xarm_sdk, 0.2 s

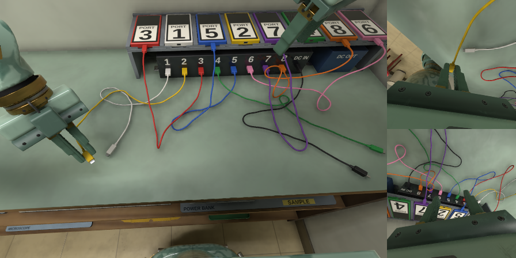R 502 -200 1033, 22 15 -96, -56 83 0, 55. L 364 207 894, -28 -26 -93, 69 -73 0, 12. Base. Head -3 57. Camera 198 -3 1222, 54 -3 -84, -5 -100 0
right.set_servo_cartesian([502.4, -200.2, 1032.5, -180.0, 15.3, -145.6])
right.set_gripper_position(428)
left.set_servo_cartesian([363.9, 207.0, 894.0, -179.8, 22.1, 43.6])
left.set_gripper_position(95)
base.move(0.0, 0.0, 0.0)
head.move(-2.8, 57.3)

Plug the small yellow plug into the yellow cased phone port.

right.set_servo_cartesian([502.8, -200.2, 1032.7, -179.9, 15.5, -145.6])
left.set_servo_cartesian([385.2, 194.5, 908.7, -179.9, 20.8, 60.8])
left.set_gripper_position(2)
head.move(-2.7, 57.2)
